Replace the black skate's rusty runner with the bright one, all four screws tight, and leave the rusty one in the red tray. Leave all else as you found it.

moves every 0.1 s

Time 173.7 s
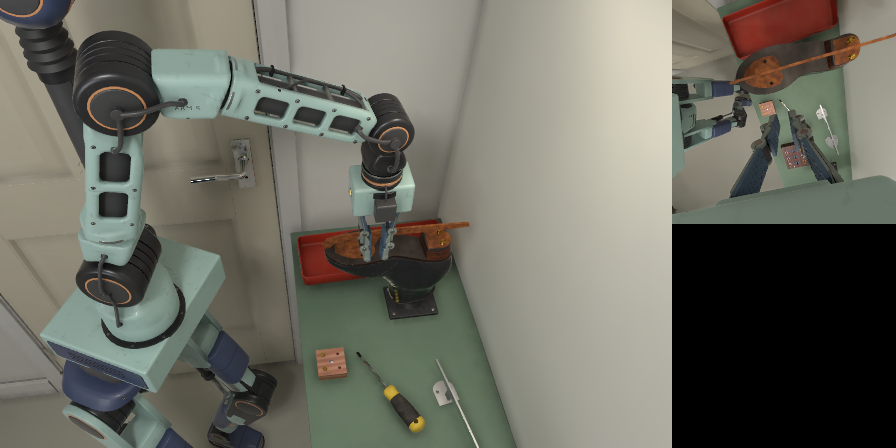C550 R523699407500600500599500513019e439598386

R547500525
R547500525
R547500524
R547500524
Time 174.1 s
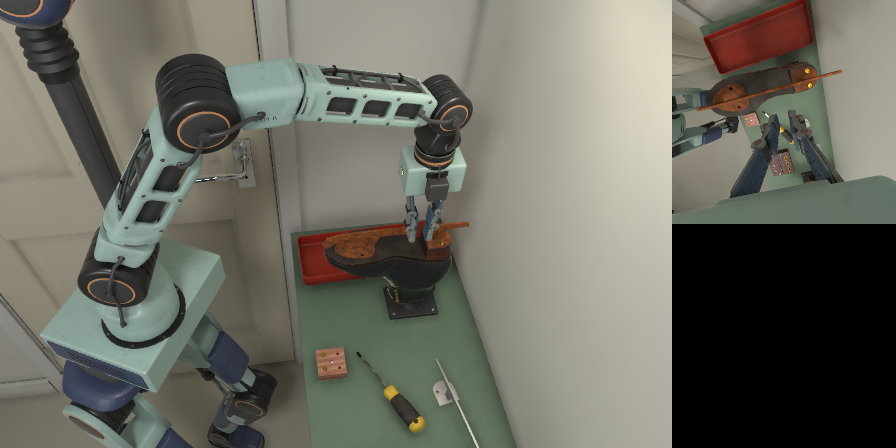C550 R544699417499600500599501513019e460607388

R543502523
R533510518
R520521513
R509529508
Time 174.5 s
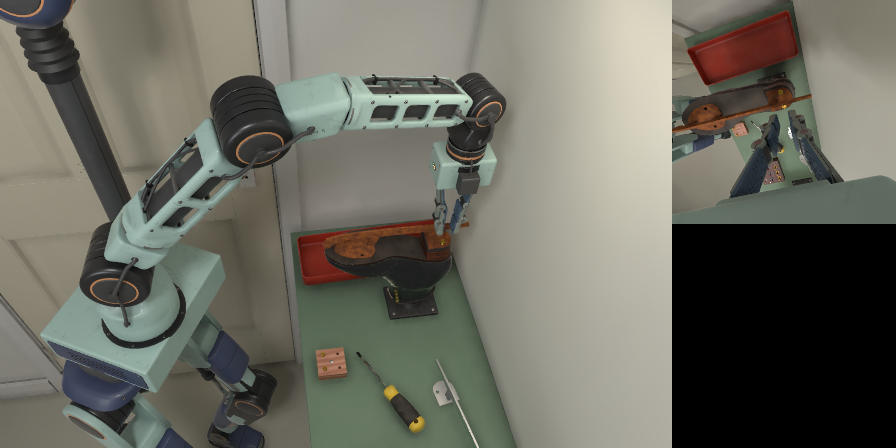C550 R556706425499600500599501513019e474617392

R503532505
R500525502
R499515500
R499507500
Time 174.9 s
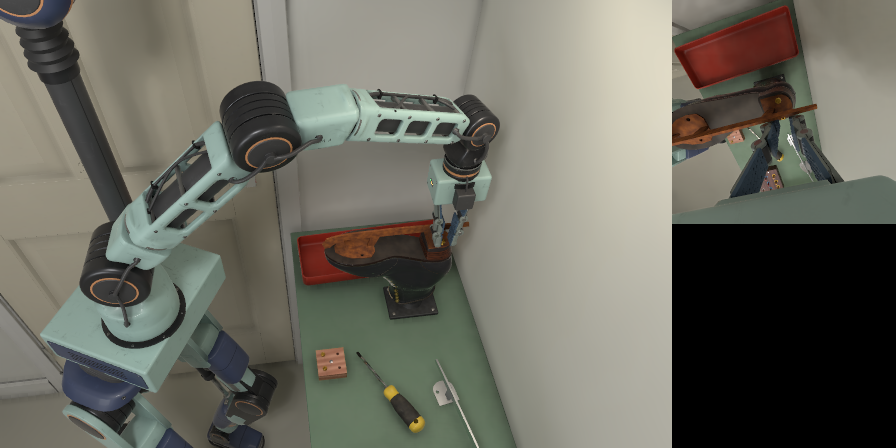C550 R556715426500600500599500512019e477620393

hold
hold
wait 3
R499501500500500500489
hold
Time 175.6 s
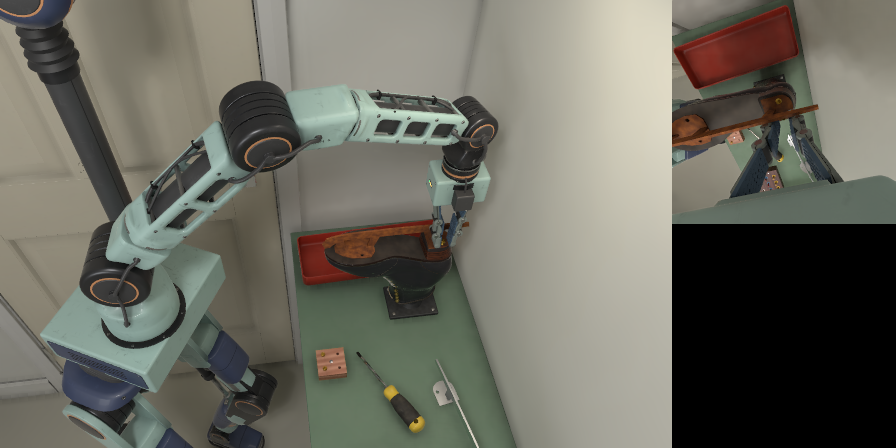C550 R556716426500600500599500512014e477620393

hold
hold
hold
R500498500
R500494499
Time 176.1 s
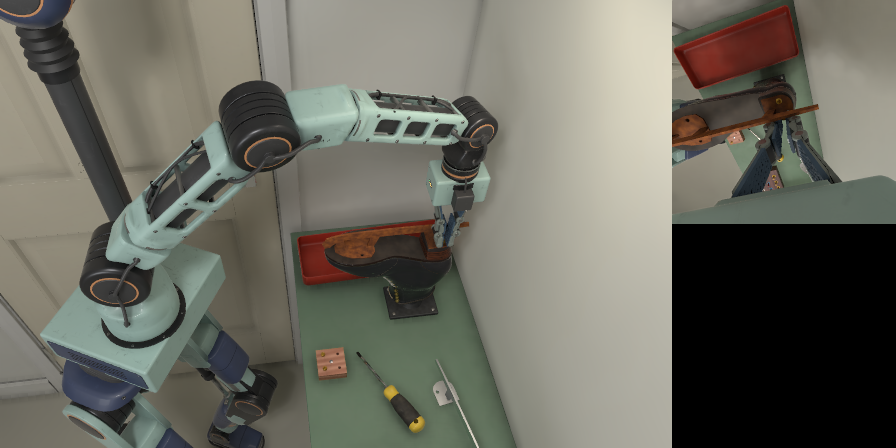C550 R556715426500600500599500512009e477620393

R500486499
R500478498
R498470496
R495466492
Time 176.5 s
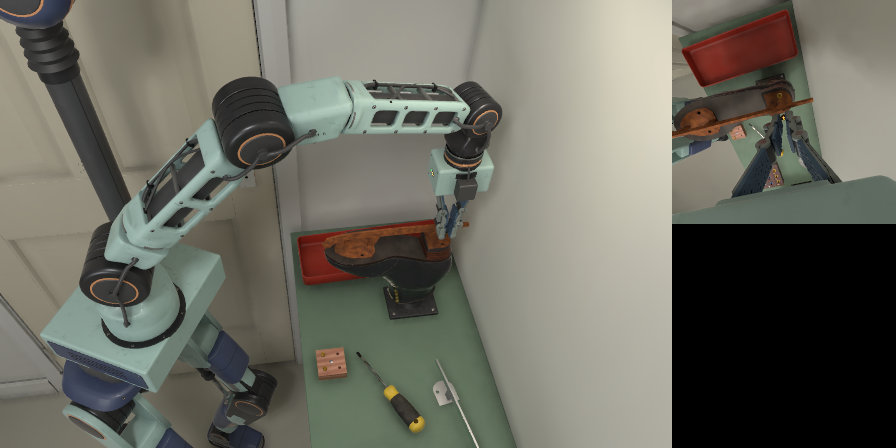C550 R555706425500600500599500513009e474617392

R483475484
R470490476
R462498470
R458500469500500501500
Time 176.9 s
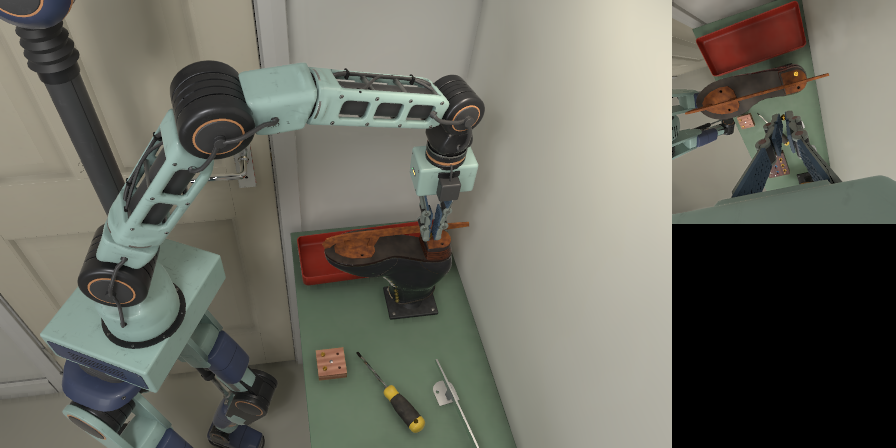C550 R544699415501600500599499513009e462608387

R457502468
R458507469
R465520473
R473534478
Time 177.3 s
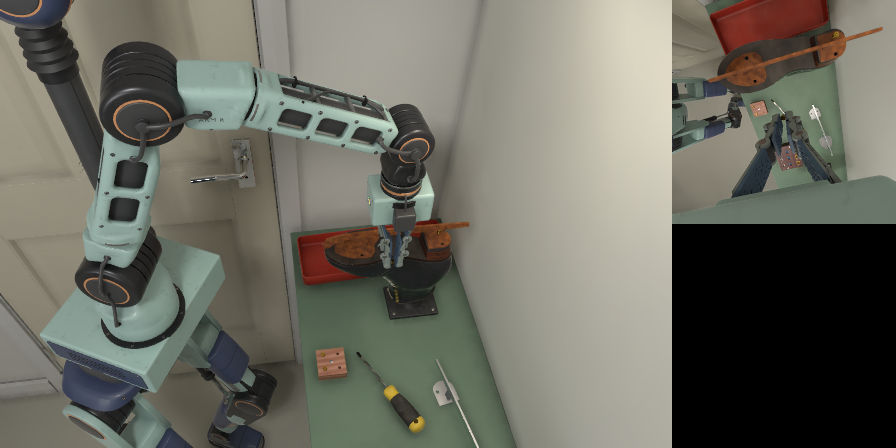C550 R526703402501600500599499513009e446600384

R479544482
R482548485
R483548486
R483549486
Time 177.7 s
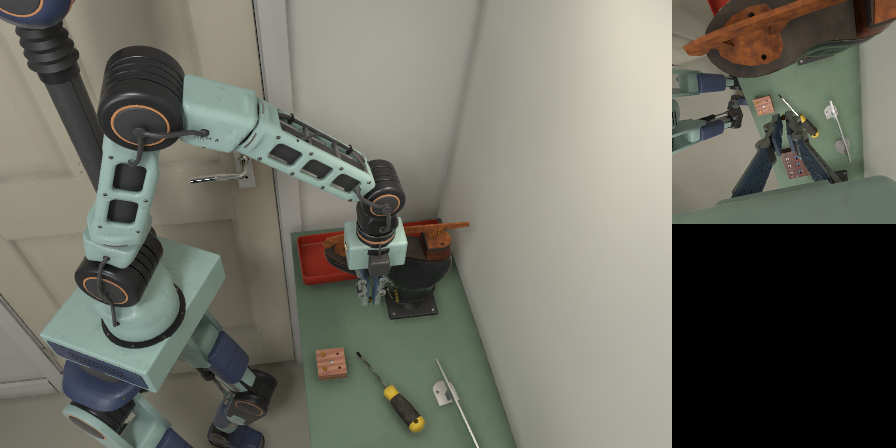C550 R518724395500600500599500513009e448601382

R484547487
R484546487e520509498
R483548486
R484547487
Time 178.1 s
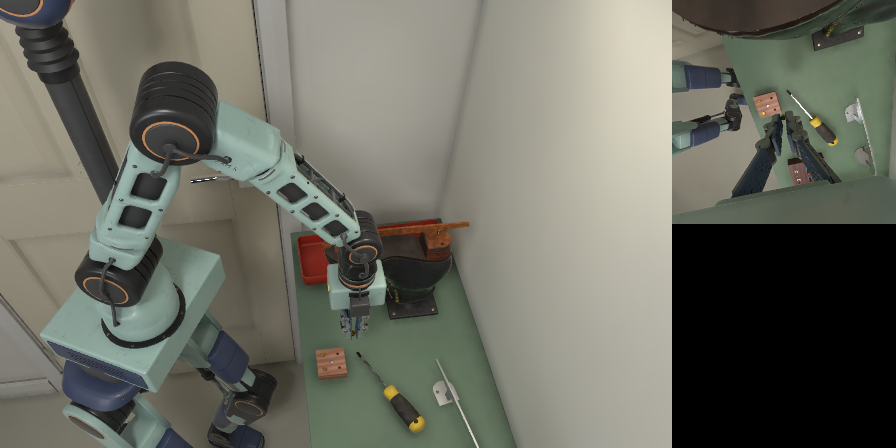C550 R510746389500600500599500513009e457605380

R485547487
R487545489
R492536493
R496525497
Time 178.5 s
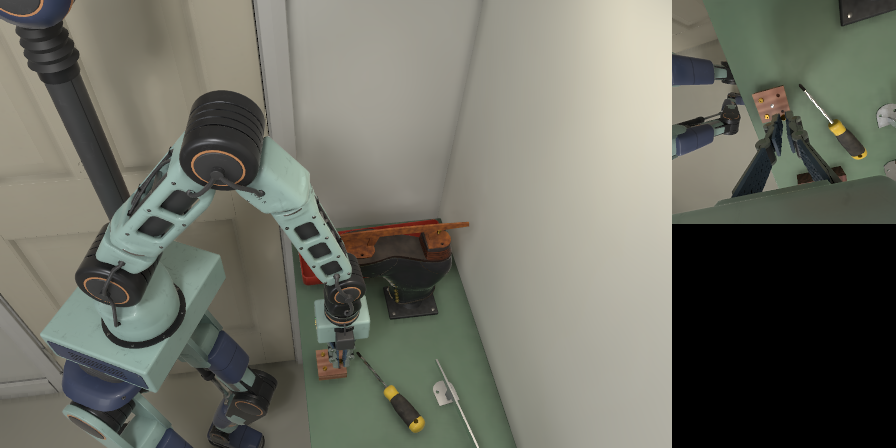C550 R505765384500600500599500513009e470613378

R499512500
hold
hold
hold
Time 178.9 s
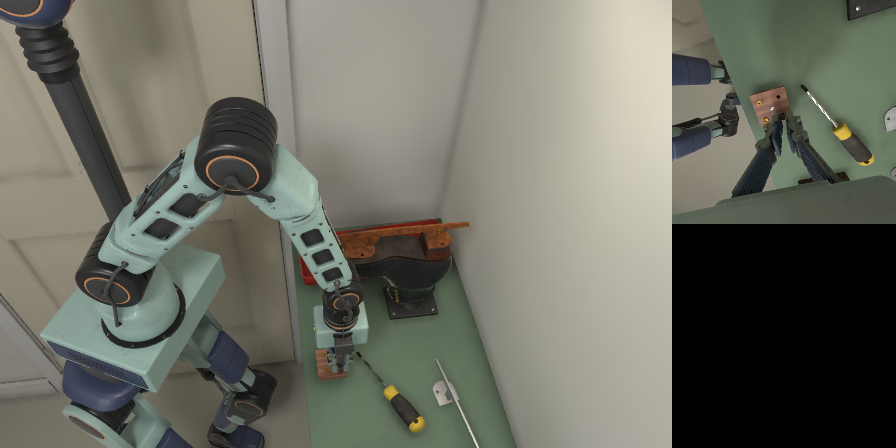C550 R504768384500600500599500513009e472615378

hold
R500500501
R501501502
R501502502
R500503501
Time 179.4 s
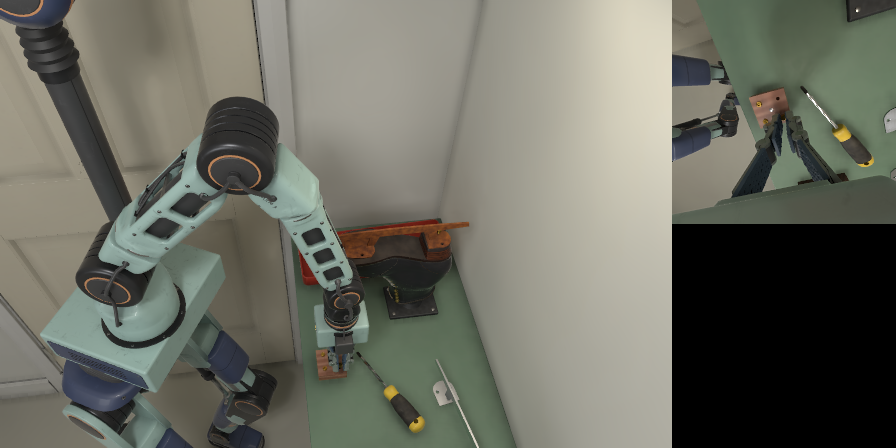C550 R505768385500600500599500513009e472616379

R500503500
R500505501
R500504501
R500502500
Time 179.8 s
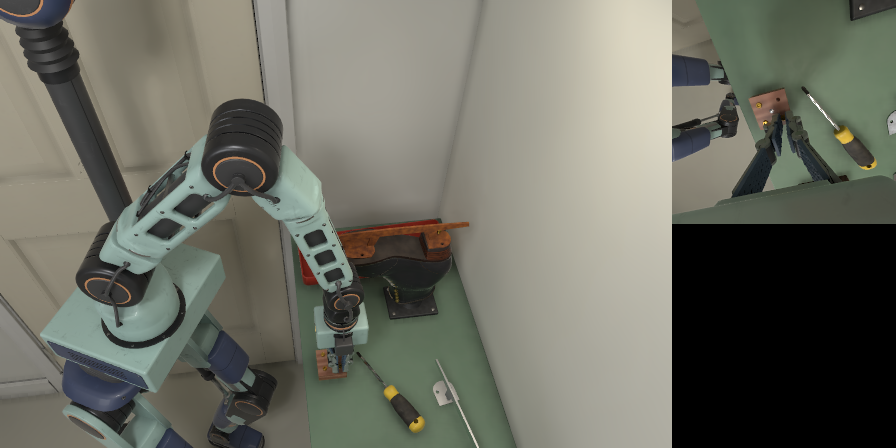C550 R504770385500600500599500513009e474617379

R501501500
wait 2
R501500500
R501499500500500500510
hold
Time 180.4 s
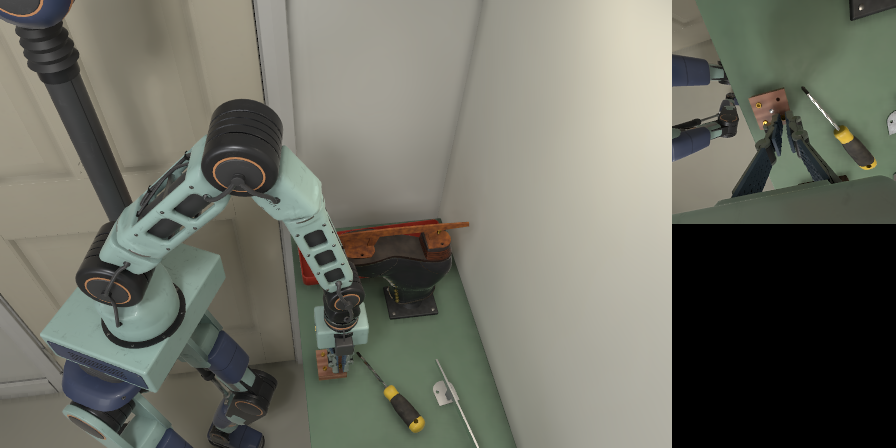C550 R505770385500600500599500513011e474617379

hold
hold
hold
hold
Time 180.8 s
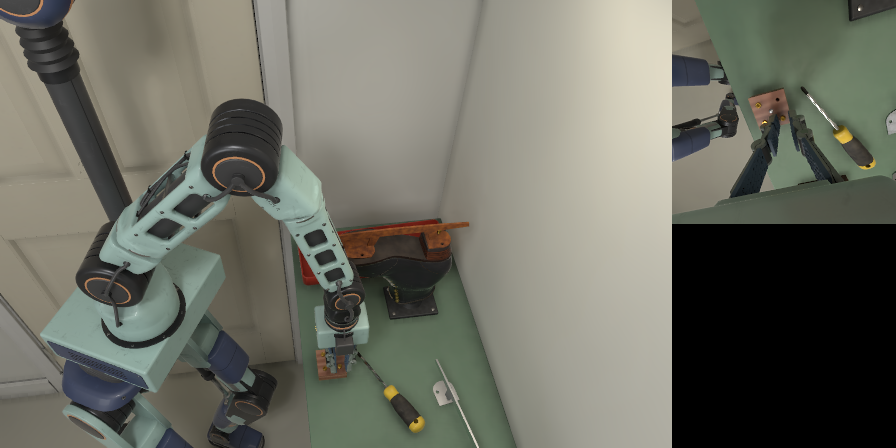C550 R505769385500600500599500513019e473616379

hold
hold
hold
hold
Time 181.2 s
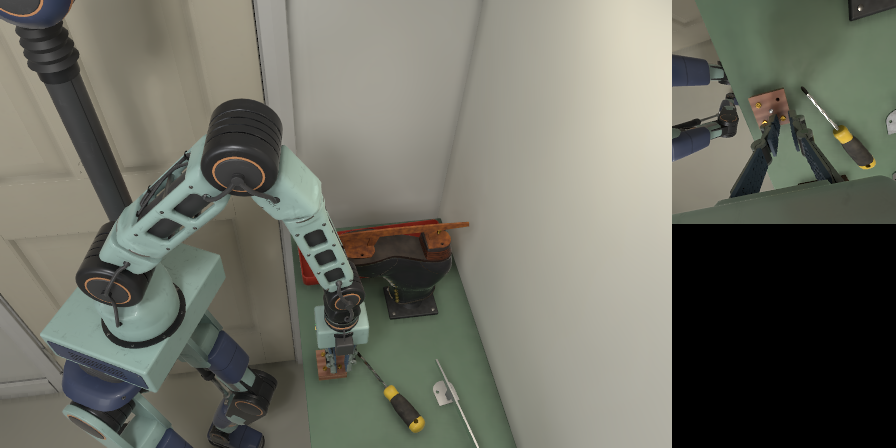C550 R505769385500600500599500513019e473616379

hold
hold
hold
hold
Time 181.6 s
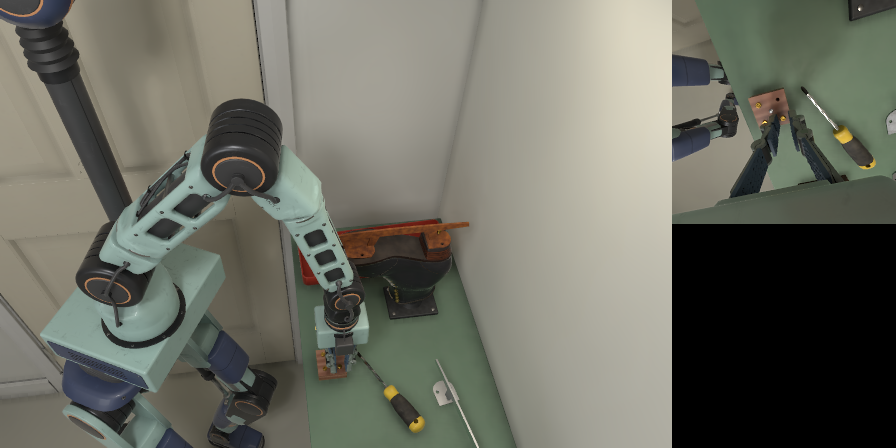C550 R505769385500600500599500513019e473616379

hold
hold
R500499500
R500491500
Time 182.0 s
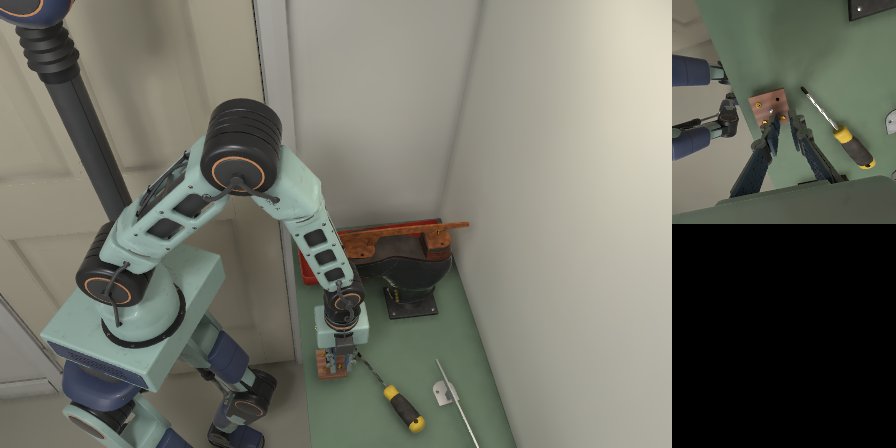C550 R505769385500600500599500513019e473616379

R500480501
R503467504
R507459507
R510455511
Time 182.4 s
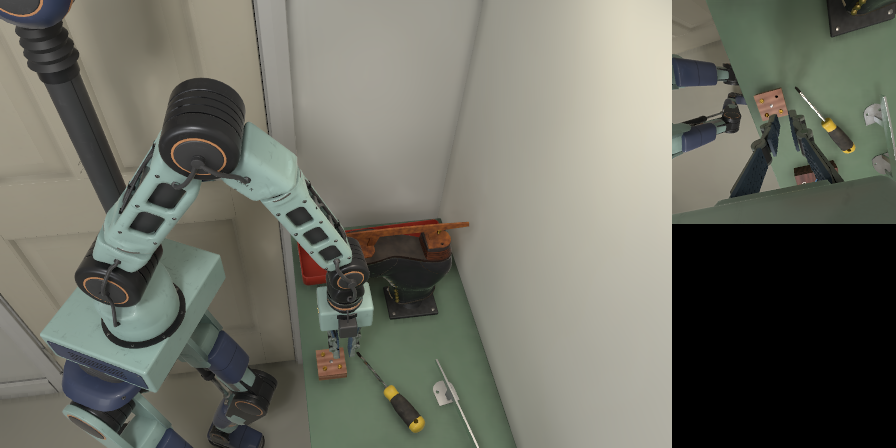C550 R507753387500600500599500513019e463609378

R512453513
R514454514
R515453515
R513454514
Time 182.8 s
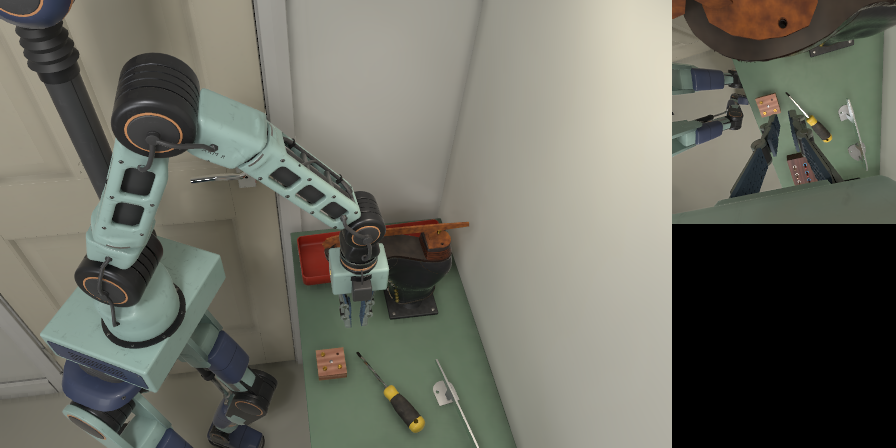C550 R513732393500600500599500513019e451602381

R514453514
R514454514
R515453515
R515455515
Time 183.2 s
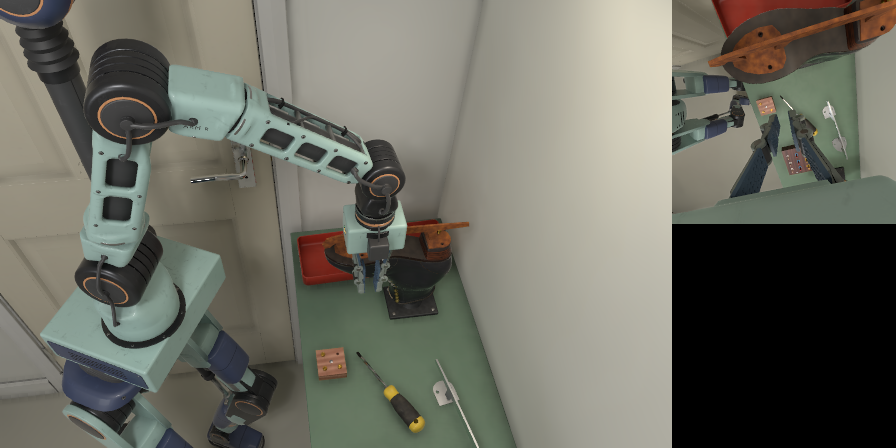C550 R519712399500600500599500513019e443599383

R518457518
R524468524
R530481531
R534493535e533513511
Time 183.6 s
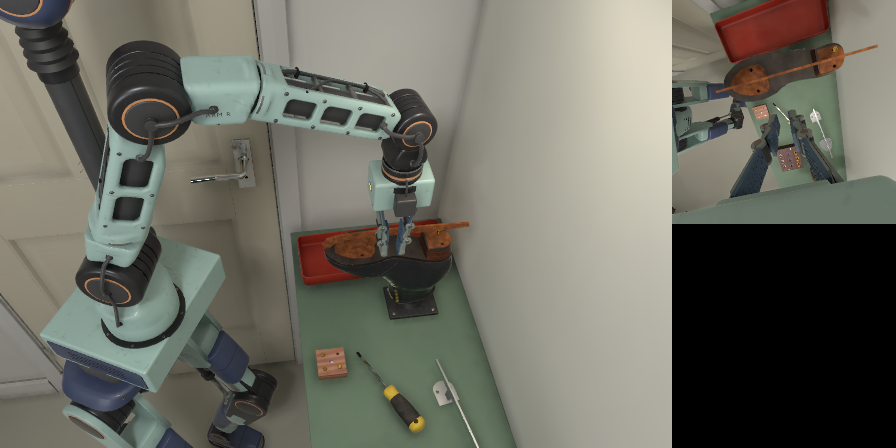C550 R530699411500600500599500513019e448601385

R536499537
R536500538500500499500
R536500537
R534500536
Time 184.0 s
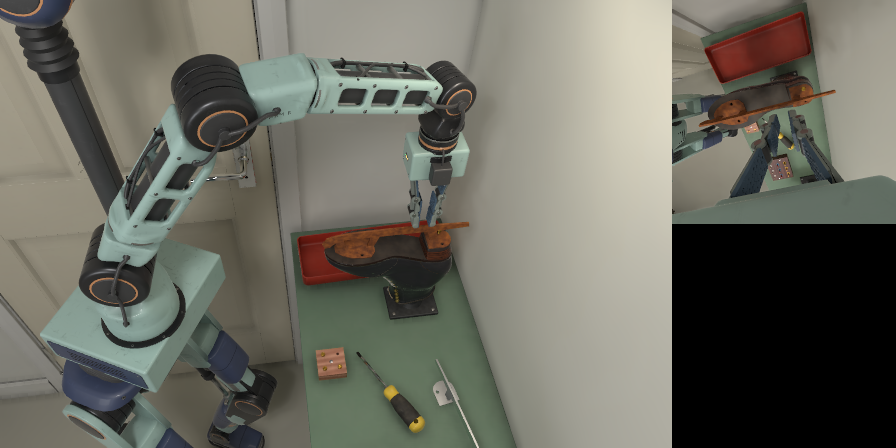C550 R545699427499600499599501513019e464609391

R532503534
R523512523
R514522511
R507529502
